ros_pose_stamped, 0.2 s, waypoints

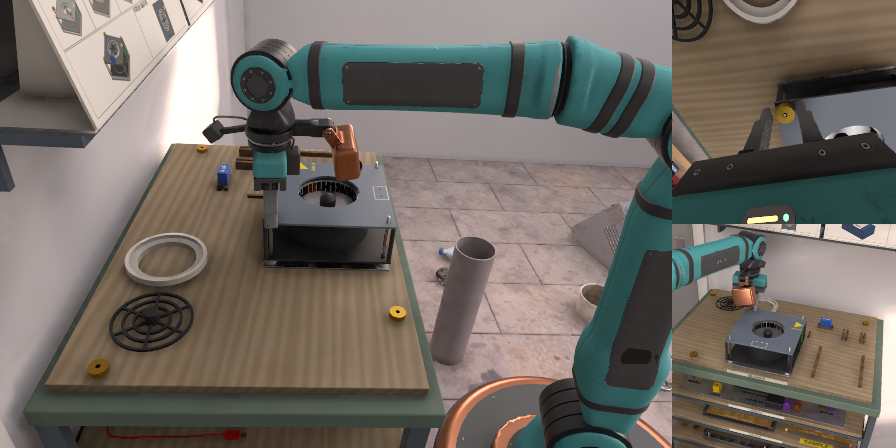R 659 -77 121, -1 0 -100, 19 -98 -1, 34. Camera 529 584 560, 3 -83 -56, -99 -8 7
pose: {position: {x: 0.6590, y: -0.0767, z: 0.1209}, orientation: {x: -0.995, y: -0.097, z: 0.004, w: 0.002}}
gripper: {position: 0.0338}

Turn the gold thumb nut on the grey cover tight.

pose: {position: {x: 0.6595, y: -0.0776, z: 0.1188}, orientation: {x: -0.996, y: -0.093, z: 0.005, w: 0.003}}
gripper: {position: 0.0343}
